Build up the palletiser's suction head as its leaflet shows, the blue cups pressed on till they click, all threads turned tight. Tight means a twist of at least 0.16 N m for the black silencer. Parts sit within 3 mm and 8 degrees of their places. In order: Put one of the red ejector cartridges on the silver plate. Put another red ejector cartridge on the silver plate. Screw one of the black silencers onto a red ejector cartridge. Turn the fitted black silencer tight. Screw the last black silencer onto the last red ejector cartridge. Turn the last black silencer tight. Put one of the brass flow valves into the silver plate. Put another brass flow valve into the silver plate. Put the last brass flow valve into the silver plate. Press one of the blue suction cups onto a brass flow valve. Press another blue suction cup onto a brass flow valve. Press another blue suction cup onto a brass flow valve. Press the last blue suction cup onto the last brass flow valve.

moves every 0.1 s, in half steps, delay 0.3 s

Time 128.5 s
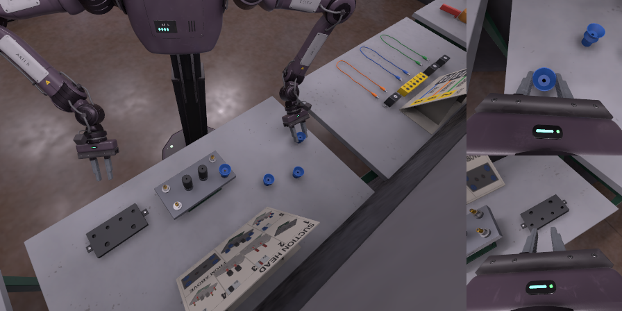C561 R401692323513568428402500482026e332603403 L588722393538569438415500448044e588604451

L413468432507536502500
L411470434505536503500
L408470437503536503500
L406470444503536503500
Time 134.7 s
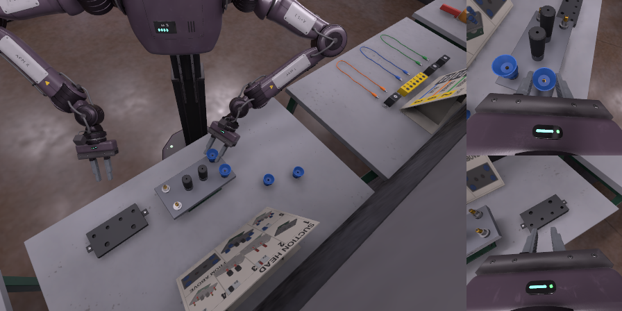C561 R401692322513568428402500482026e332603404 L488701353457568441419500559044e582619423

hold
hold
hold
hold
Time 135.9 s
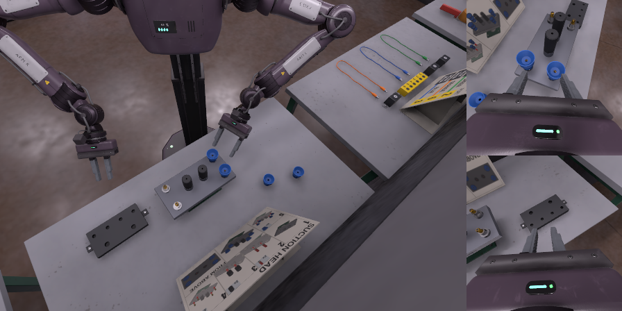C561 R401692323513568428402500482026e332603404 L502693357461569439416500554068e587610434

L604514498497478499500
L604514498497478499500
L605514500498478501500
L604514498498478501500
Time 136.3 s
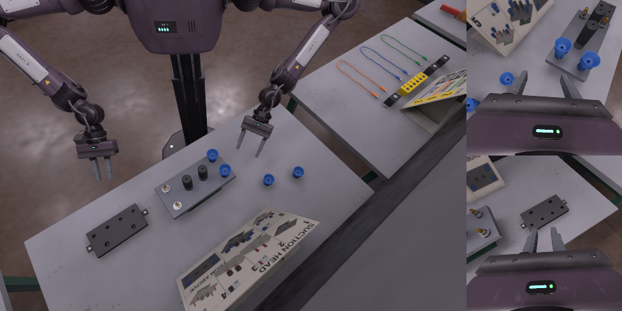C561 R401692323513568428402500482026e332603404 L526695357471568433408500539068e588602446

L603516500497478499500
L602516498496480499500
L602520498496480501500
L599528500496478501500
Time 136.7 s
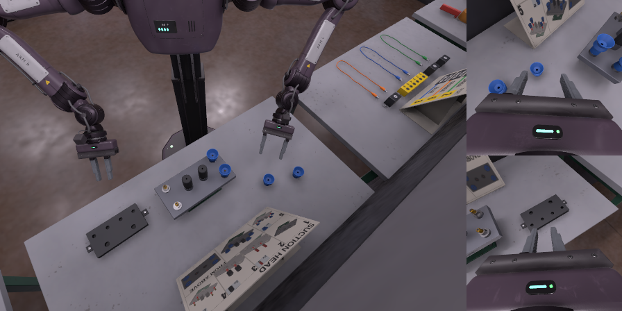C561 R401692323513568428402500482026e332603403 L549699356483567428403500523068e588598452

L590538500496478499500
L576546501496480499500
L546544500496486501500
L520536502
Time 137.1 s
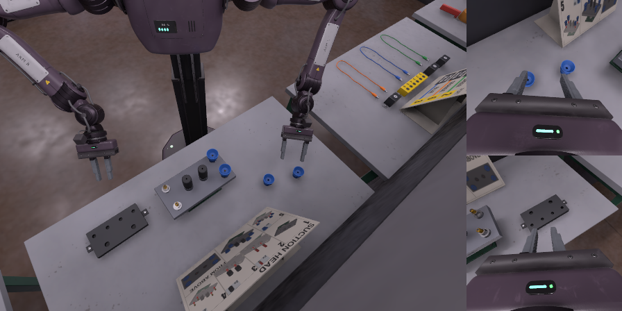C561 R401692323513568428402500482026e332603403 L571704356495565424400500507068e588598453

L505518503e500512481
L501502502499498498500
L498496501
hold
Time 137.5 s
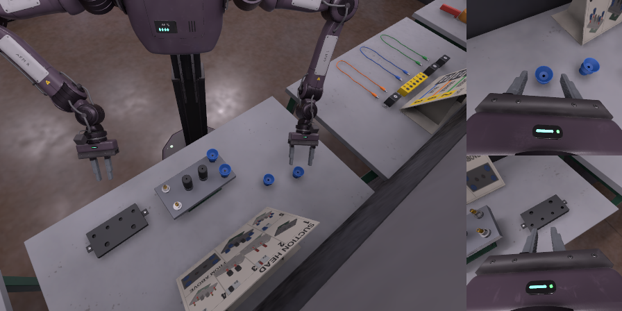C561 R401692322513568428402500482026e332603403 L580714356500564423400499499068e588604448

L498500501
L497512490
L498526482
L499532477
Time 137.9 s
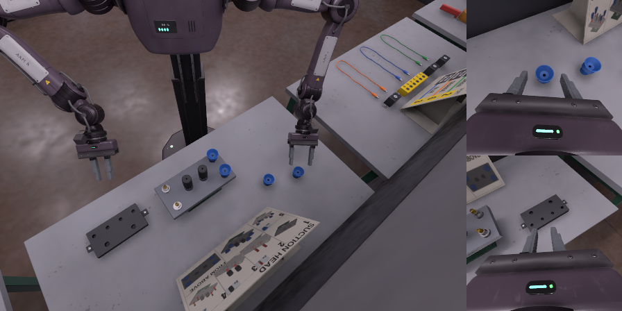C561 R401692323513568428402500482026e332603404 L580714356501564423400500498068e588604446

L499534477500500500460
L498528482500500500460
L498518488500500500460
L499508496
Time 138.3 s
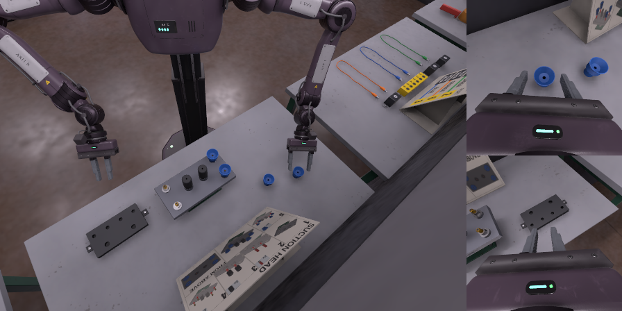C561 R401692323513568428402500482026e332603403 L580719351501564423400500499068e588608442

L499500503500500500460
L501498502500500500460
L501498502500500500490
L498498501500500500490
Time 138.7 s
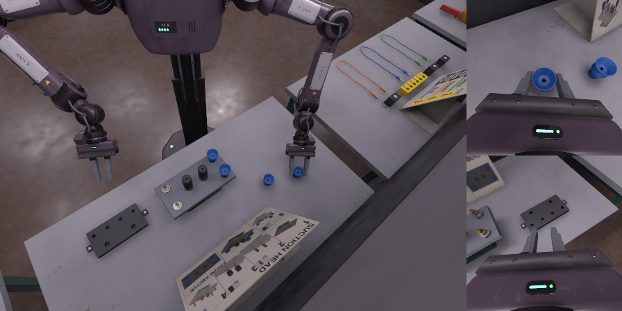C561 R401692323513568428402500482026e332603404 L580723349501564423400500499044e586612438

L499498503499500498490
hold
L499498503500500500500
hold
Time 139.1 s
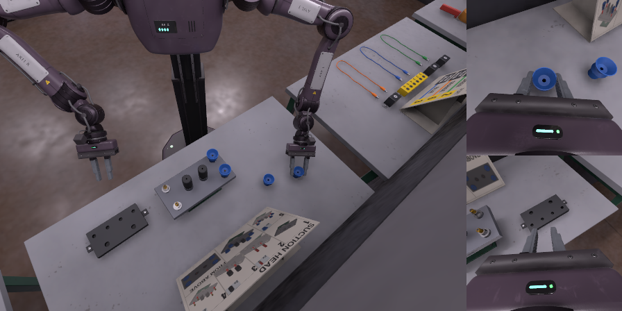C561 R401692323513568428402500482026e332603404 L580723349501564423400500499044e586612438

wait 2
L487480492502504499500
L472462478504508499500
L449460458508520498500
L427466442511532496500
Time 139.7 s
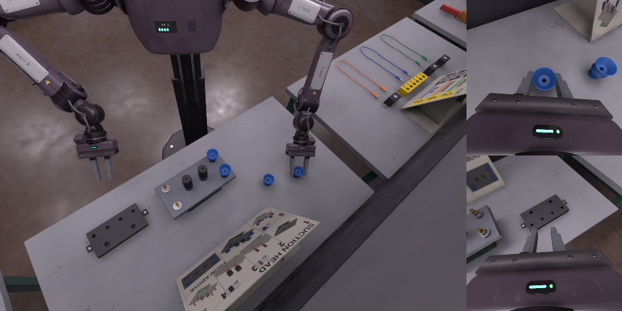C561 R401692323513568428402500482026e332603404 L580723349501564423400500499044e586612438

L416470435513536496500
L415472433511538494500e492500448
L416474435510538497500e487500435
L415476437510538497500
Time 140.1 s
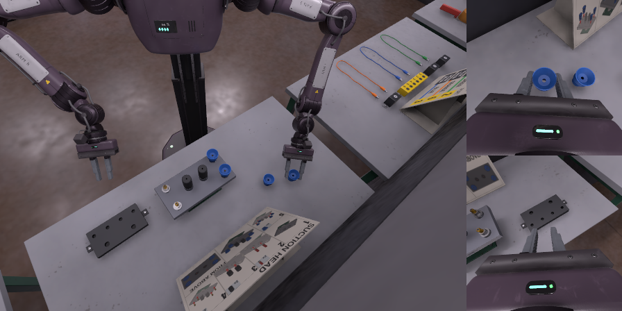C561 R401692323513568428402500482026e332603404 L570716340491568427401502514044e587609436

L411476445508540498500
L406474449506540500500
L402474456504538501500
L399474461504538501500
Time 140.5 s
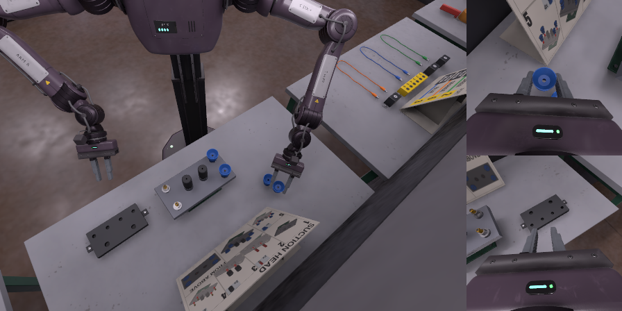C561 R401692323513568428402500482026e332603404 L551711325474574438409502542044e585609424

L397472468503538501500
L397472474501538502500
L395474481501540504500
L393474488500540506500e447492433
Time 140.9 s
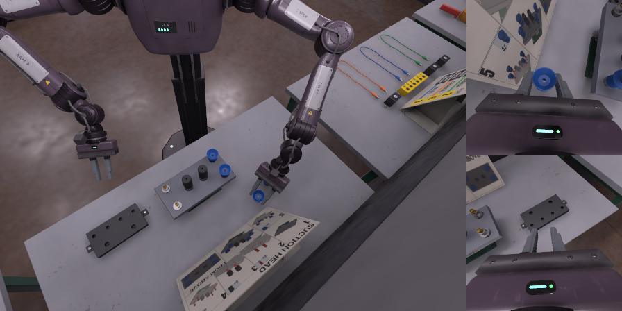C561 R401692323513568428402500482026e332603404 L530705314457576452426500567044e578610409

L393472493498538507500
L392474497498538507500
L391474502497538509500
L393474501495538510500
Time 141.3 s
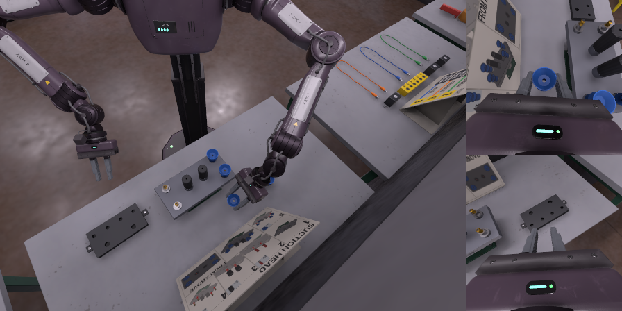C561 R401692323513568428402500482026e332602404 L506700309442575468449498586044e569609395

L393476501495536512500
L393480501495534512500
L403492500495528510500
L418504501496520508500
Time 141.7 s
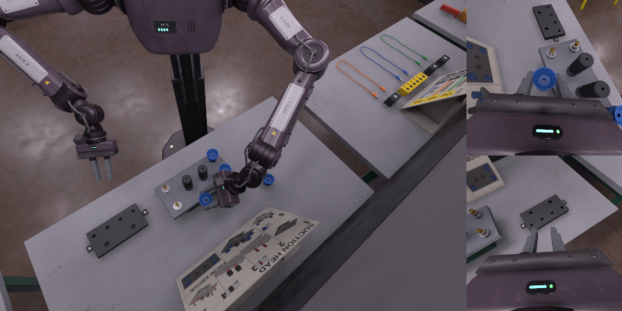C561 R401692323513568428402500482026e332602404 L482694308430570485477498597044e556608383

L454518502497510505500
L489526504
L503518503
hold
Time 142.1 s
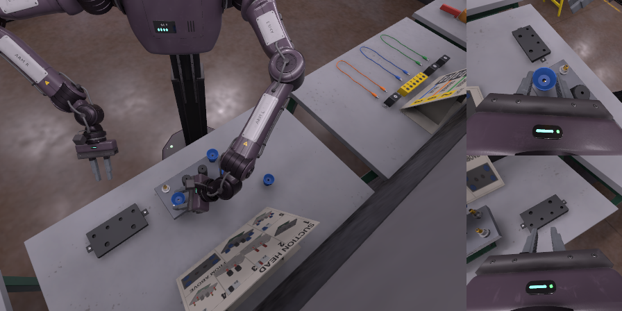C561 R401692322513568428402500482026e332602404 L460693307423564499498499600044e539610375

L503496503500500500500
hold
L501498504
L503502503
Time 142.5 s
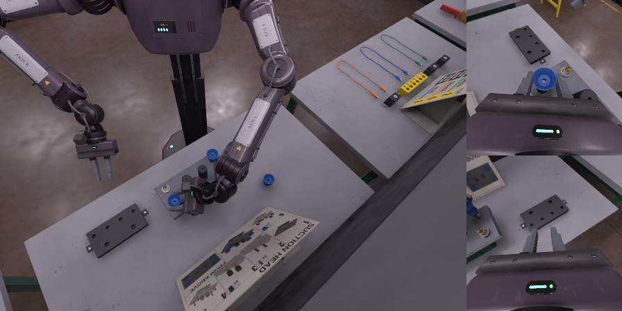C561 R401692323513568428402500482026e332602404 L459697307423563499499500600044e536613375

L505506503
L505504503
hold
L501500504
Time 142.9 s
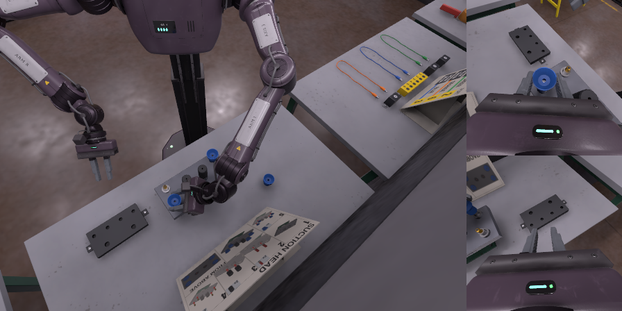C561 R401692322513568428402500482026e332602404 L459697307423564500500500600044e536613375

L501502504
hold
L501502504
L503502503
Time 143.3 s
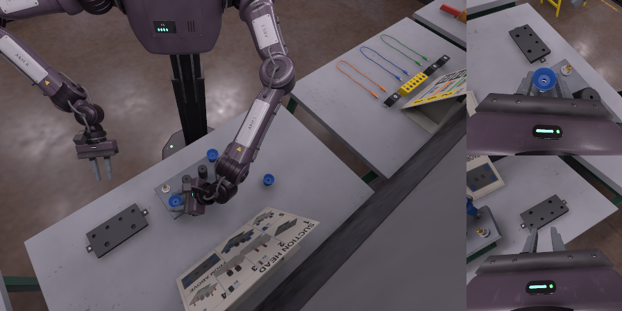C561 R401692322513568428402500482026e332602404 L459698307423564500499500600044e536614375

L503504503
hold
hold
hold
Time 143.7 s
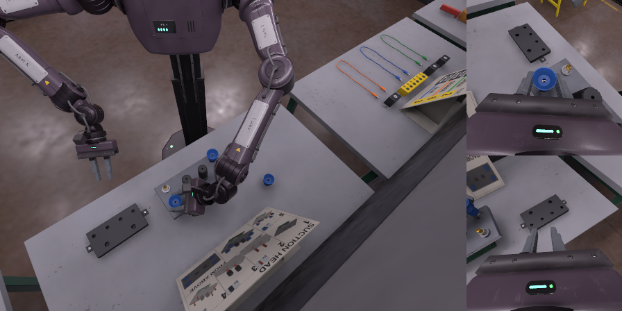C561 R401692322513568428402500482026e332602404 L459699307423564500500500600044e535614375

hold
hold
L503496503
hold
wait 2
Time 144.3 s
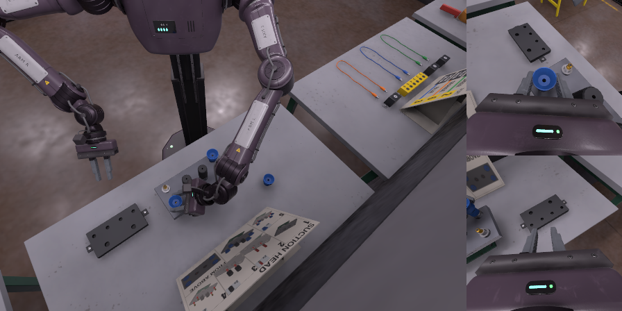C561 R401692323513568428402500482026e332602404 L459699307423564500500500600044e535615375

L503504503
L503512503
L501516504
L501514504
L504512505
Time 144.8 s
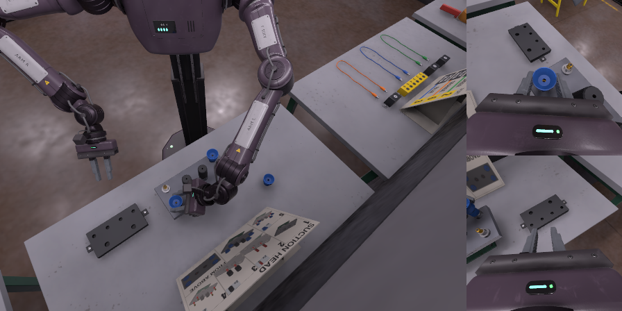C561 R401692323513568428402500482026e332602404 L459700307423563500500500600044e535615375

L504510505
L504500505
L504492505501500497518
L504490505
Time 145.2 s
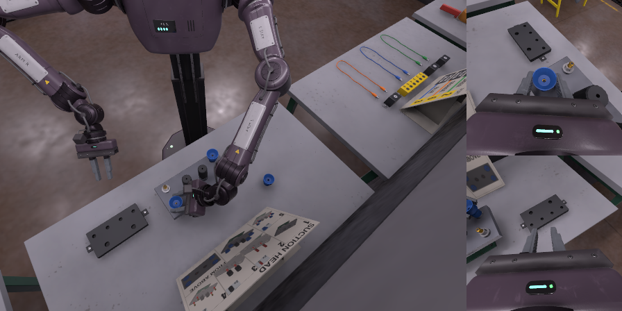C561 R401692323513568427402500482026e332602404 L459701307422563500500500600044e533616375

L504490505500500500500
hold
hold
hold
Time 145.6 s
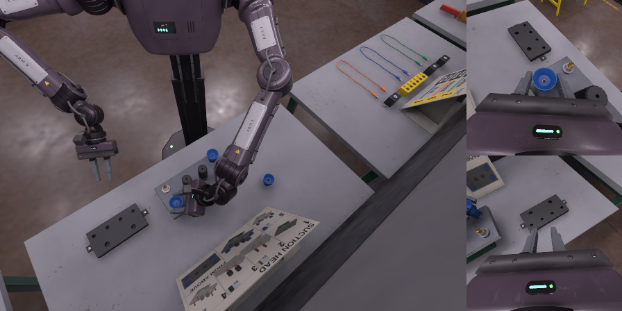C561 R401692322513568428402500482026e332602403 L459701307423564499499500600056e534616375

hold
hold
hold
hold
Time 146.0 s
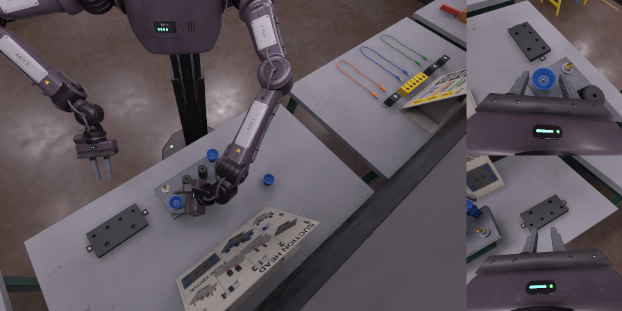C561 R401692323513568428402500482026e332602404 L459700307423564500500500600062e535615375

L509474503
L520450502500498500506
L543436503501490497500
L565440506504480492500
L588464505505470490500
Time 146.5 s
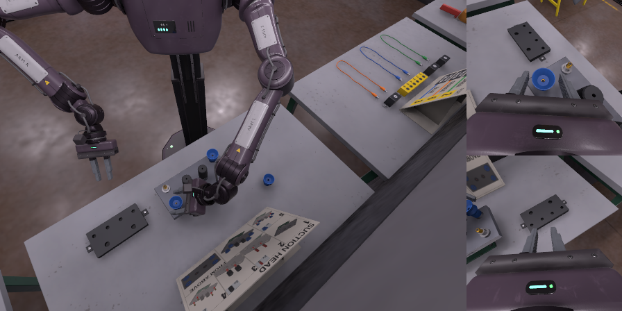C561 R401692323513568428402500482026e332602404 L460698307423564500500500600062e536614375

L599494508505462490500
L602514511503458491500
L600524516503456491500
L598530523503456491500
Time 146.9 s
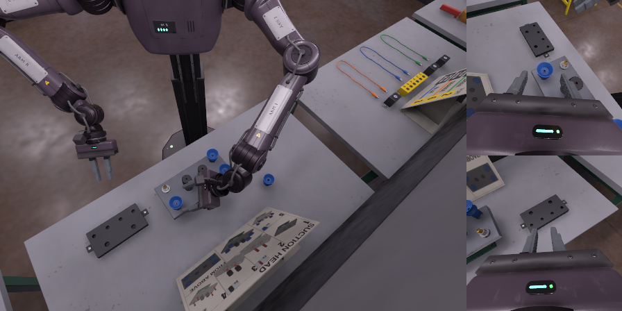C561 R401692323513568428402500482026e332602404 L473687307427568490485498599068e552605380

L596530532502456493500
L593528539499456496500
L591530546499456496500
L586528550497456497500
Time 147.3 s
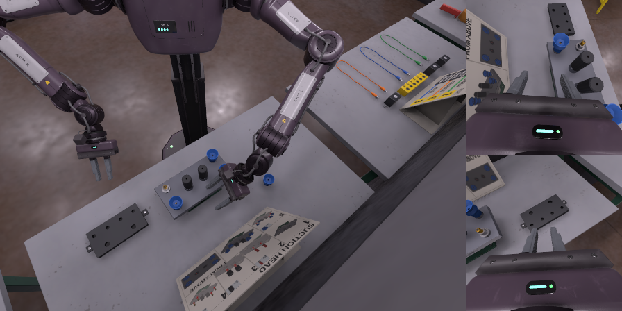C561 R401692323513568428402500482026e332602404 L495692311439573469453498588068e568606393

L582528553496456499500
L582528558494456502500
L580526560494458502500
L579526563492458502500
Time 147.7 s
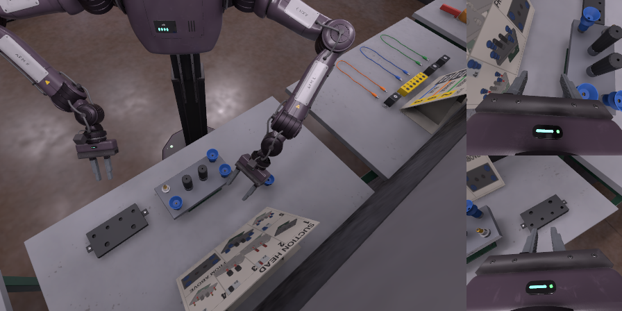C561 R401692323513568428402500482026e332602404 L515699320455574450426501567068e580608411

L577528561490458503500
L574530560489458506500
L568530554487462506500
L550526538490474503500
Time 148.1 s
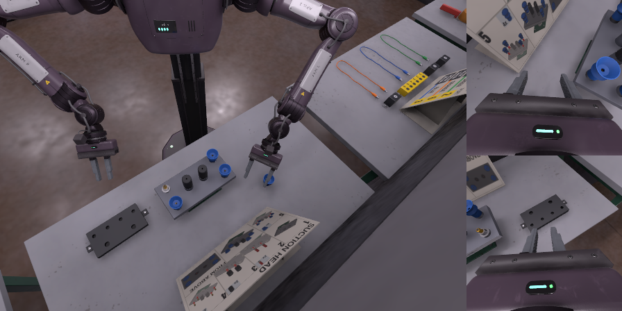C561 R401692323513568428402500482026e332602404 L533705333474571435408502539068e586608428

L529522524494486502500
L512512511
hold
hold
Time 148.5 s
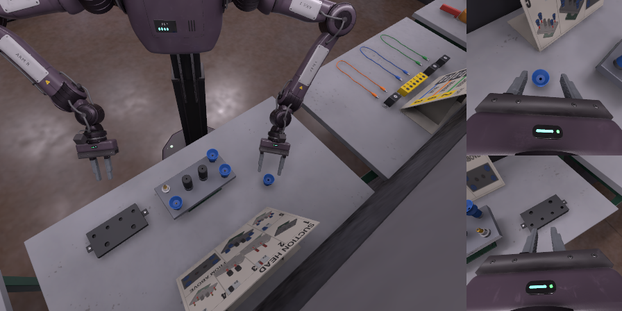C561 R401692323513568428402500482026e332602403 L547711344490565425401500513068e587609436

hold
hold
hold
L496500501
hold
